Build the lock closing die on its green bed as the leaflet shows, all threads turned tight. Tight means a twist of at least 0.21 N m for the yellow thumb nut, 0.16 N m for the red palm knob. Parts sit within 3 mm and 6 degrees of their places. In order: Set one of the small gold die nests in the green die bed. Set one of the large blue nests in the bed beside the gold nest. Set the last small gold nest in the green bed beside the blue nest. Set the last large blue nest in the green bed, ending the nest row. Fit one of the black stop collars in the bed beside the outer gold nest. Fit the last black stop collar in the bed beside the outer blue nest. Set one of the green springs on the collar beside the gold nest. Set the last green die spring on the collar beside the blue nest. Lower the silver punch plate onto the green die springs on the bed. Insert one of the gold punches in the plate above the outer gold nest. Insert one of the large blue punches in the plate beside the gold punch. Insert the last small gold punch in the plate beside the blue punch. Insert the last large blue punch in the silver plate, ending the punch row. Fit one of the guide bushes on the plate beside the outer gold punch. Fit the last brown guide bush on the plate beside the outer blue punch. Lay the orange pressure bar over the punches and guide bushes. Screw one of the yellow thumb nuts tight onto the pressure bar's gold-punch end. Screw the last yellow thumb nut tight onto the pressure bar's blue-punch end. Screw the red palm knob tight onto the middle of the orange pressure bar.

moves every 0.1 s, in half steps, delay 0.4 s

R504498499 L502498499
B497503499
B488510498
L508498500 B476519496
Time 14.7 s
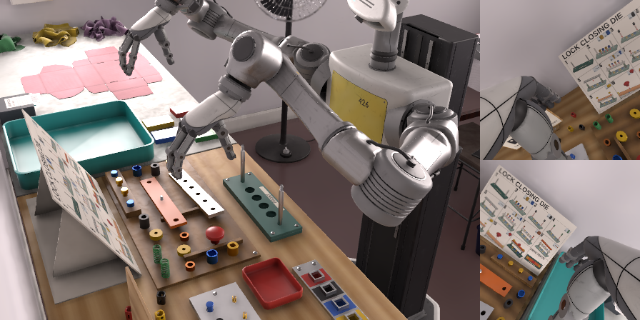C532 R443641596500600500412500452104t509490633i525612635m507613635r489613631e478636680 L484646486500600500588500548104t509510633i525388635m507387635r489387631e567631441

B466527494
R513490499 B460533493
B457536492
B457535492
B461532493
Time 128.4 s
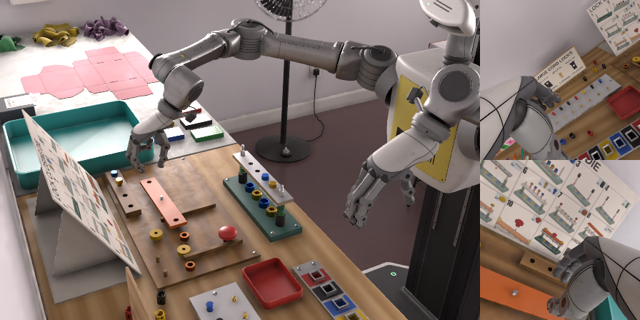C532 R442696560501600501404502473033t515526634i526575635m507575635r489544571e508639644 L565646448500600500590500544104t509510633i525388635m507387635r489387631e664626422

R473522505499502504500
R489520502
R498514500
R502506500
R504502501
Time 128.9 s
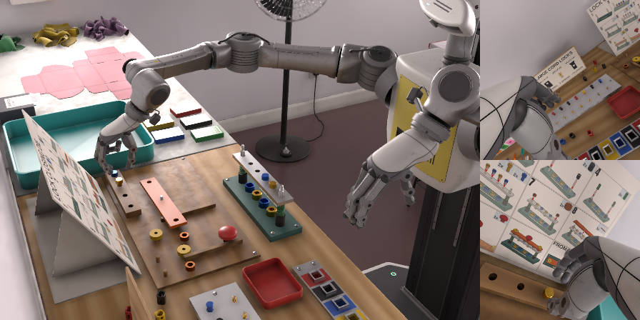C532 R422700564501600500403501476033t515526634i526575635m507575635r489544571e506646635 L565646448500600500590500544104t509510633i525388635m507387635r489387631e664626422

hold
hold
R502510500t500501500m500499500
R502520500t501504500i500497500m500495500
R502522500t501505500i500496500
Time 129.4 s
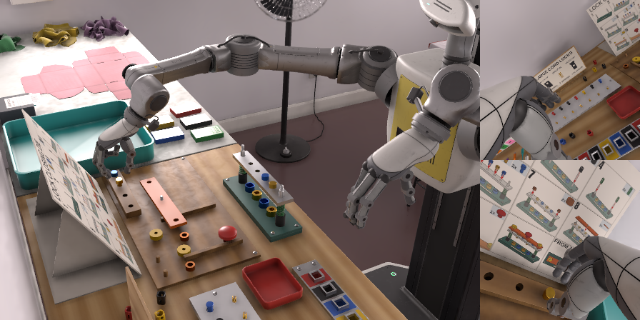C532 R421703564500600500403500476033t515526634i526575635m507575635r489544571e505647634 L565646448500600500590500544104t509510633i525388635m507387635r489387631e664626422

R502518500t501505500i500496500m500495500
R502512502t501504500i500496500m500495500
R502506502t501504500i500496500m500495500
Ri500496500m500494500
Rt501504500i500496500m500494500
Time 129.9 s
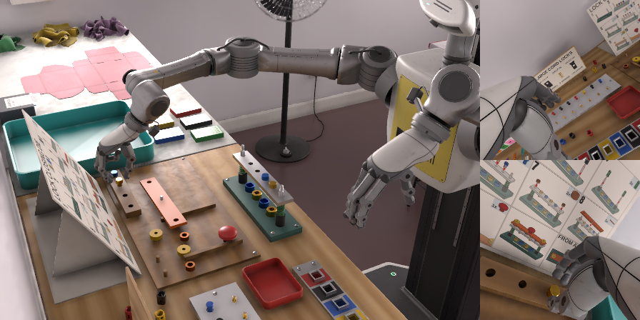C532 R421708564500600500403500476026t515530634i526572635m507571635r489544571e505649634 L565646448500600500590500544104t509510633i525388635m507387635r489387631e664626422

Rt500499500i500496500m500494500
Ri499496500m500500499
Ri499495500
Ri500495500
Ri500495500
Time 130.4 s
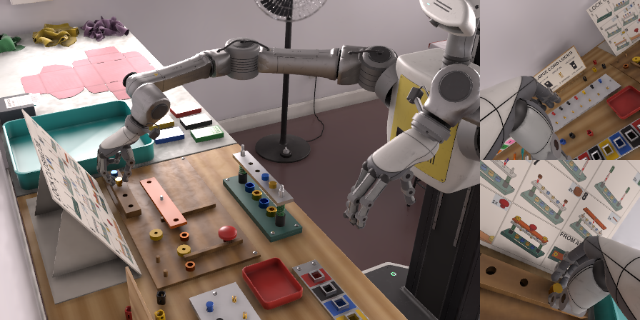C532 R421709564500600500403500476015t516534634i526567635m507564636r489544571e505650634 L565646448500600500590500544104t509510633i525388635m507387635r489387631e664626422

Rt500501500i500499500
Rt501506498i499499499m500498499
Rt501509498i499498499m500497499r500500497
Rt501508498
R504496501t500507499i499496499r500500497
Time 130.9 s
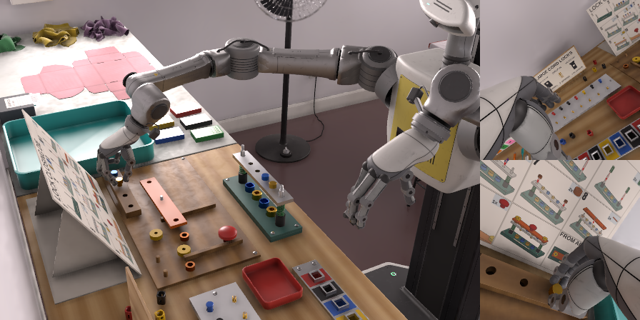C532 R421709564500600500403500476015t515532634i526561636m507564635r489544571e505650634 L565646448500600500590500544104t509510633i525388635m507387635r489387631e664626422

R504478501t500508498i499495498m499496498r500500497
R504458501t500508498i499494498r500500497
R516438499t501509498i499494498m500495499r500500497
R537430497t501510498i499494498m500495499r500501497
R566444494t501512497i499493498m500495498r500501497
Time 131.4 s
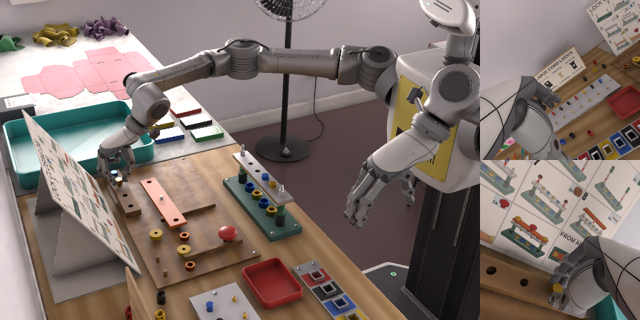C532 R421709564500600500403500476012t516534634i525562636m507564635r489544568e505650634 L565646448500600500590500544104t509510633i525388635m507387635r489387631e664626422

R591466491t501513496i499492497m499494497r500501497
R602478489t501514496
R604480490t501514496r500501498
R604480490t501513496
R606478488501498496500t500513496r500501499
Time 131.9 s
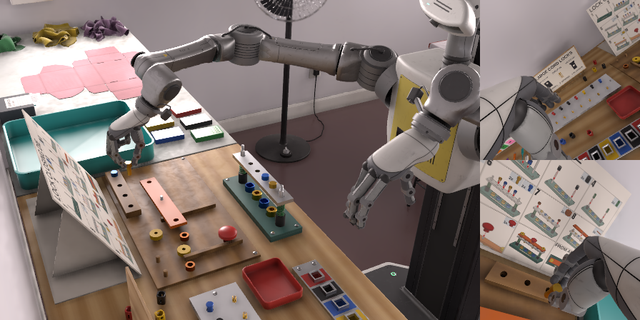C532 R431694563499600500403499476011t516535634i526561636m507563635r489545563e507642639 L565646448500600500590500544104t509510633i525388635m507387635r489387631e664626422

R606478488t500513496
R604480488t500513496
R604480488t500513496
R606480488t500513496
R606478490t500513496
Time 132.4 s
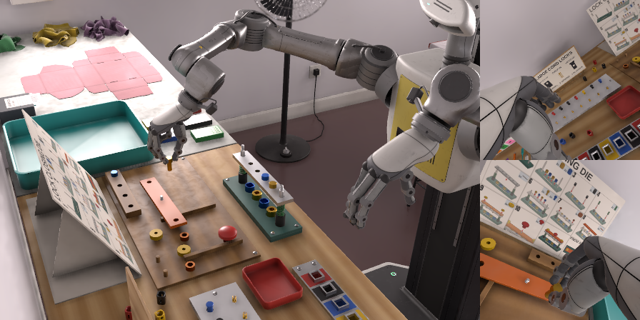C532 R459689559499600500403499476010t516535634i526560635m506563635r489546560e511634649 L565646448500600500590500544104t509510633i525388635m507387635r489387631e664626422

R606478490t500513496
R604480488t500513496
R602480487t500513496e498474467
R594482490t500513496
R579488493502500498500t500513496
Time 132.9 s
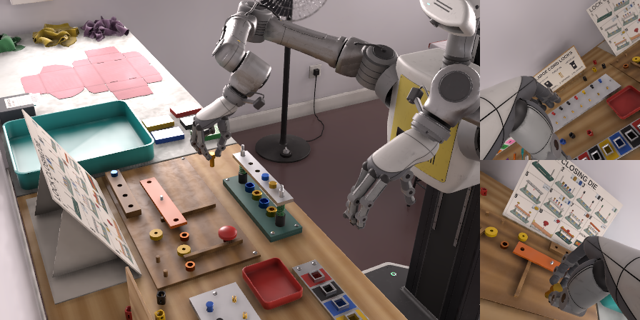C532 R487684556499600499403499476010t516535634i526560635m506563635r489546560e513629651 L565646448500600500590500544104t509510633i525388635m507387635r489387631e664626422

R554500494t500513496
R531514498t500513496
R516518501t499513496
R506514501t499513496
Rt499513496
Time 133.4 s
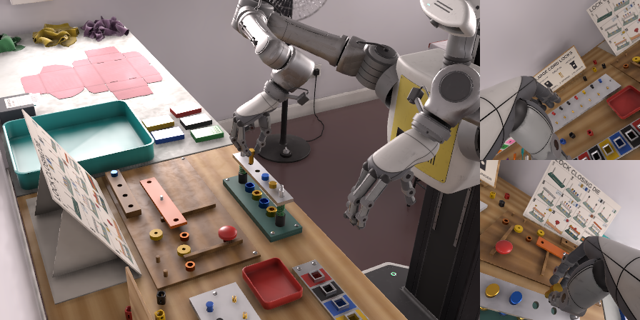C532 R510680553499600500403499476010t516535634i526560635m506563635r489546560e512622644 L565646448500600500590500544104t509510633i525388635m507387635r489387631e663627422

Rt499513496
R502498502t499513496
Rt499513496
Rt499513496
R504500501t499513496m501494497
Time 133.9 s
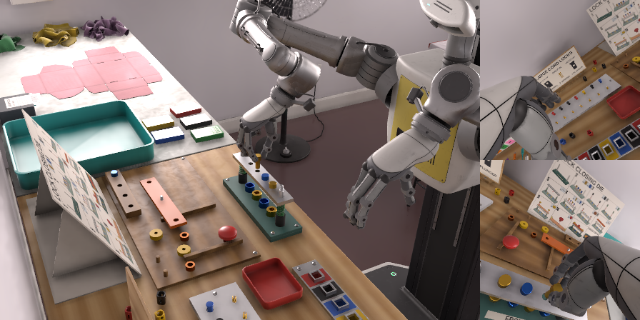C532 R514683553500600500403500476010t516535634i526560635m506563635r489546560e511623641 L565646448500600500590500544104t509510633i525388635m507387635r489387631e663627422

R504502501502500502500t499513496
R504504501t499513496
R502504502t499513496
R502504502t499513496
R502506502t499513496
R502506502t499513496
R502506502t499513496
Rt499513496
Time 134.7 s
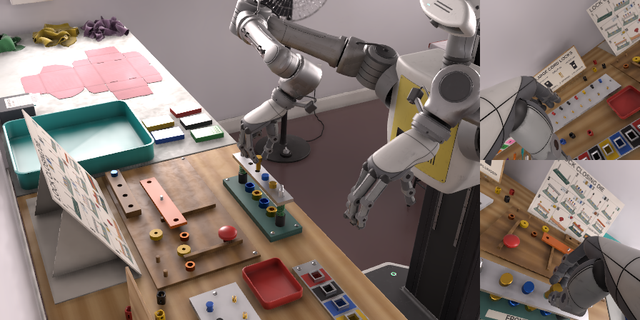C532 R514684553499600501403499476010t516535634i526560635m507563635r489546560e511624640 L565646448500600500590500544104t509510633i525388635m507387635r489387631e663627422

Rt499513496
Rt499513496
Rt499513496
R502500502t499513496
R502508502t499513496
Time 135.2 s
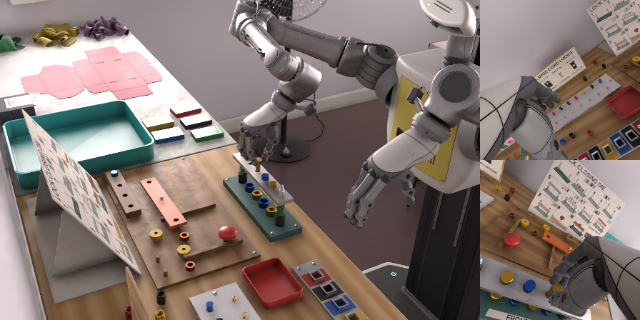C532 R514686553499600501403499476010t516535634i526560635m507563635r489546560e510625640 L565646448500600500590500544104t509510633i525388635m507387635r489387631e663627422

R502516502t499513496
R502520502t499513496
R502520502t499513496
R502516500t499513496
R502510500t499513496
R502504502t499513496
Rt499511497i498494498m499495498
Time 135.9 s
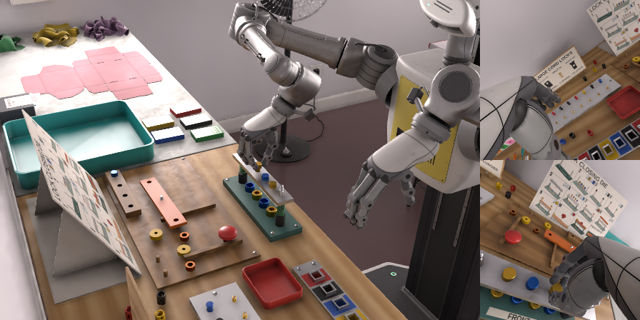C532 R514689553499600501403499476010t516535634i526560635m507563635r489546560e510626639 L565646448500600500590500544104t509510633i525388635m507387635r489387631e663627422

Rt498509497i498495498
Rt498509497
Rt499507498i499496499m500496499
Rt499503500i500498500m500499500
R502498502t500500501i501500500m501500500
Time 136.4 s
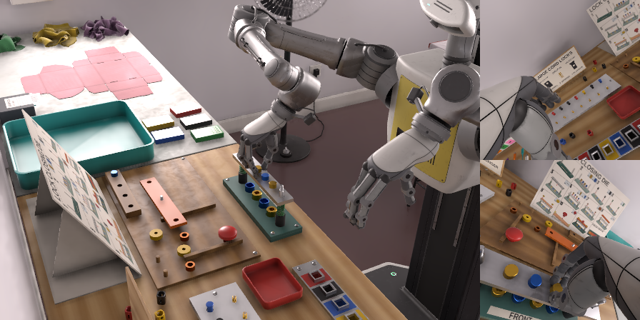C532 R514692553499600501403499476010t516535634i526560635m507563635r489546560e509628639 L565646448500600500590500544104t509510633i525388635m507387635r489387631e663627422

Rt500499500i500501500m500501500
hold
Rt500499499i499501499m500501499
Rt500497499i500503499m500503499
Rt499497500i500503500
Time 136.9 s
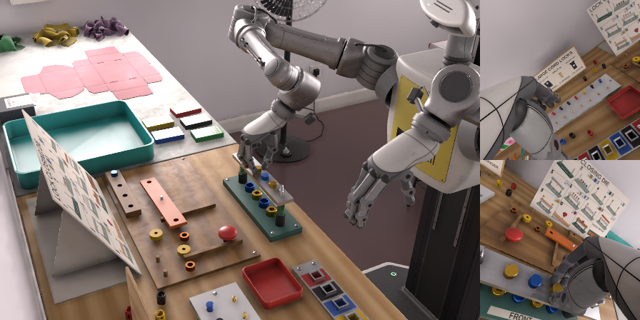C532 R514692553499600501403499476012t516534635i526561636m507564635r489546560e509628639 L565646448500600500590500544104t509510633i525388635m507387635r489387631e663627422

hold
R502496502i500505500m500502500r500498504
R498480502t499497500i500508500m500506501r500497507
R493464503t499495500i500510500m500508501r500497507
R463472511r500499506
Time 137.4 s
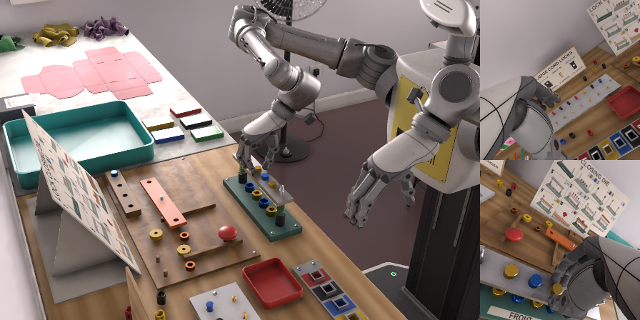C532 R514692553499600501403499476018t515531634i526564635m507567634r489546560e509628639 L565646448500600500590500544104t509510633i525388635m507387635r489387631e663627422

R429492519500502500500r500500504
R406508525r500501503
R399512525i499501500
R399514525498502500500
R399514525
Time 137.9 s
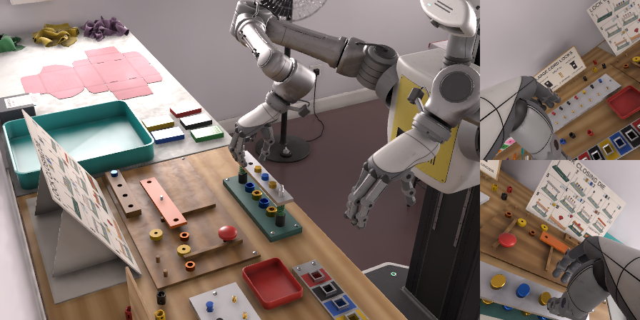C532 R509687554499600501403500476033t514526634i526575635m507575635r489543569e511626642 L565646448500600500590500544104t509510633i525388635m507387635r489387631e663627422

R399514525500502502500
R399514525500502502500e500512508
R400514523498502502500
R400514523498504502500
R400514523
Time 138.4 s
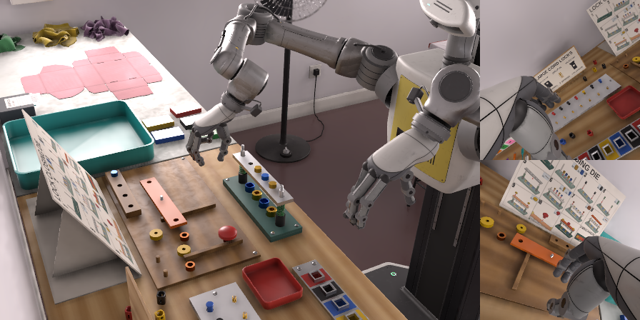C532 R481691560501600501403501478035t514525634i525576635m507576635r489544571e513631652 L565646448500600500590500544104t509510633i525388635m507387635r489387631e663627422

R400512523
R400514523
R402514524497502504500
R402514524497504504500
R402512522500504502500
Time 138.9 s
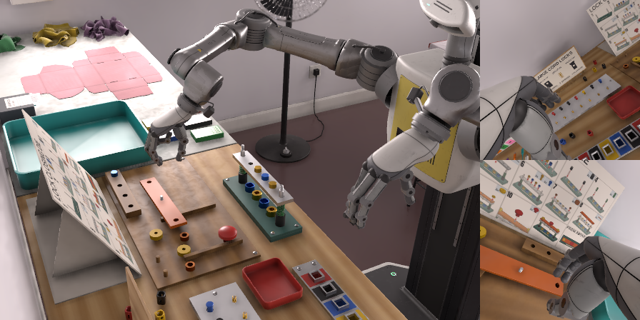C532 R456694566501600501402501480035t514525634i525576635m507576635r489544571e512635653 L565646448500600500590500544104t509510633i525388635m507387635r489387631e664627422

R411514519
R424514516
R449518511
R474522507
R489520502
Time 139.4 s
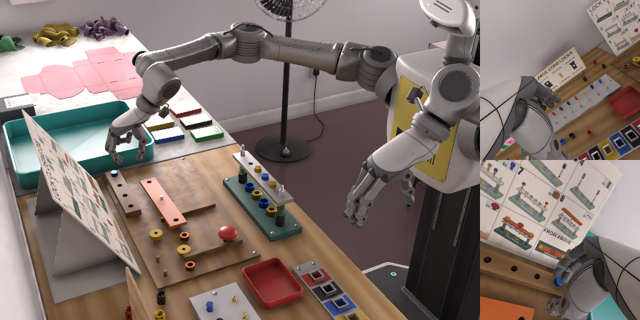C532 R425699573501600501402501482035t514525634i525576635m507576635r489544571e508642645 L565646448500600500590500544104t509510633i525388635m507387635r489387631e664627422

R498514500498502502500
R502506498
hold
hold
hold
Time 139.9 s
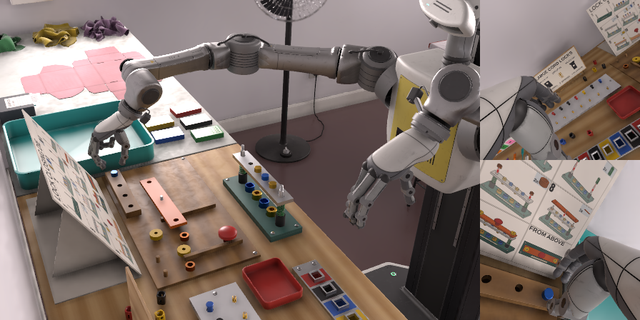C532 R415704576501600500402501482035t514525634i525576635m507576635r489544571e506648637 L565646448500600500590500544104t509510633i525388635m507387635r489387631e664627422

hold
R504510501t501503500i500498500m500497500
R504520501t501505500i500495500m500495500
R502522500t501505500m500495500
R502518500t501505500i500495500m500495500
R504514501t501504500i500495500m500495500
R504506503t501504500i500495500m500495500
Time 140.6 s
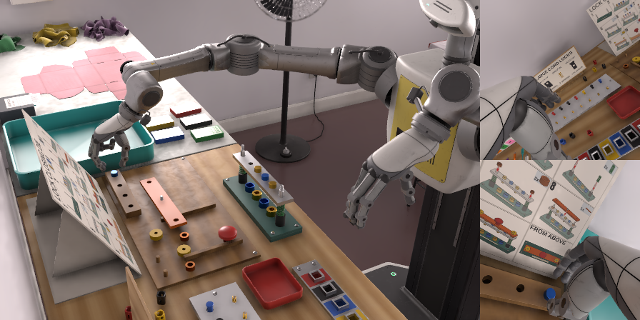C532 R415706575500600500402500483034t514525634i525576635m507575635r489544571e506649637 L565646448500600500590500544104t509510633i525388635m507387635r489387631e664627422

R502500502t501504500i500495500m500495500
Rt501504500i500495500m500495500
Rt500501500i500495500m500497500
Rt500499500i500495500m500500499
Ri500495500
